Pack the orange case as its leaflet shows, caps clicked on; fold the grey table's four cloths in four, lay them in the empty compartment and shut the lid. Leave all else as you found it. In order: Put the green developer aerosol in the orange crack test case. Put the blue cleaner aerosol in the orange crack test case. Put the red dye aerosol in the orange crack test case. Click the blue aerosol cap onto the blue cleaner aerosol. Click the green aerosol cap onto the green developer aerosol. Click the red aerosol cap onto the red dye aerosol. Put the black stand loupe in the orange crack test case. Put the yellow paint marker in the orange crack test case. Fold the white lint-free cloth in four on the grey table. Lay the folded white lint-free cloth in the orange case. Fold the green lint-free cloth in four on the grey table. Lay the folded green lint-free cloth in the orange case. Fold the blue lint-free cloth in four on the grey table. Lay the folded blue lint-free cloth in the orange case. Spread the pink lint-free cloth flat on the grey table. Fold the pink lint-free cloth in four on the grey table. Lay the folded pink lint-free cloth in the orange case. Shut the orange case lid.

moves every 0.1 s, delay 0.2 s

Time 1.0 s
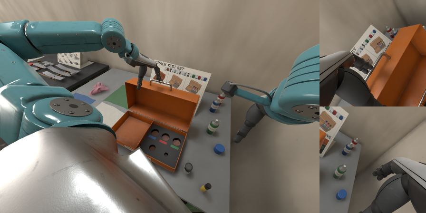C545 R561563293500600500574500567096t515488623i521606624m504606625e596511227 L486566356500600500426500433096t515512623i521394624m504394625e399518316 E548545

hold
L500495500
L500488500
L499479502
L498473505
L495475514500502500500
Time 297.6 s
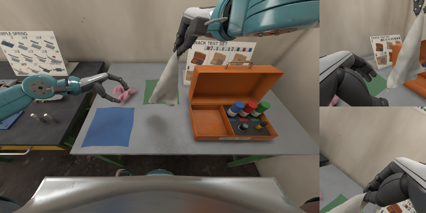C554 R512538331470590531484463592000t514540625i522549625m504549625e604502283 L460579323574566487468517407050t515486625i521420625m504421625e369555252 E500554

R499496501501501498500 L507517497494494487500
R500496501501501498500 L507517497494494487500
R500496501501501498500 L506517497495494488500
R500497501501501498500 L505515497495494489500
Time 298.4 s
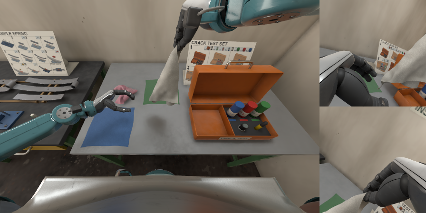C554 R512535333476591534484462591000t514540625i522549625m504549625e601499283 L466592321594534494490510401050t515486625i521420625m504421625e373570245 E500554

R500500500
L500500500500500500500
hold
hold
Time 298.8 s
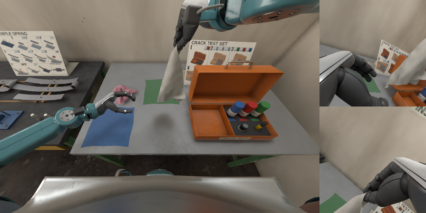C554 R512535333476591534484462591000t514540625i522549625m504549625e601498283 L467593320595531495492508401050t515486625i521420625m504421625e374572243 E500554

hold
hold
hold
hold
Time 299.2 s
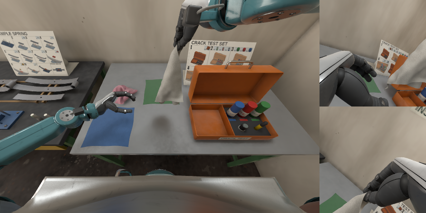C554 R512535333476591534484462591000t514540625i522549625m504549625e601498283 L466593320595531495492508401050t515486625i521420625m504421625e374572243 E500554

hold
hold
hold
hold
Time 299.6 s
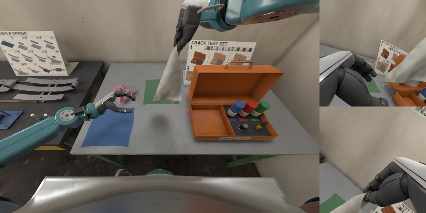C554 R512535333476591534484462591000t514540625i522549625m504549625e601498283 L466593320595531495492508401050t515486625i521420625m504421625e374572243 E500554

hold
hold
hold
hold
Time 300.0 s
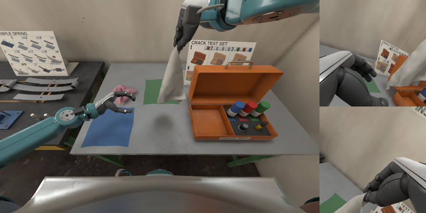C554 R512535333476591534484462591000t514540625i522549625m504549625e601498283 L466593320595531495492508401050t515486625i521420625m504421625e374572243 E500554

hold
hold
hold
hold
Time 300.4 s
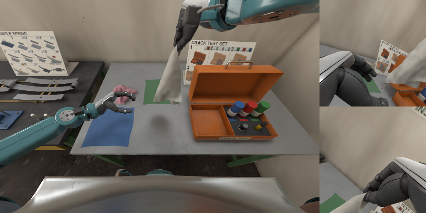C554 R512535333476591534484462591000t514540625i522549625m504549625e601498283 L466593320595531495492508401050t515486625i521420625m504421625e374572243 E500554

hold
hold
hold
hold
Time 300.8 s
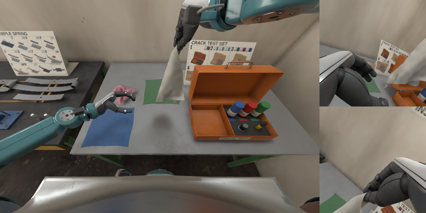C554 R512535333476591534484462591000t514540625i522549625m504549625e601498283 L466593320595531495492508401050t515486625i521420625m504421625e374572243 E500554

hold
hold
hold
hold
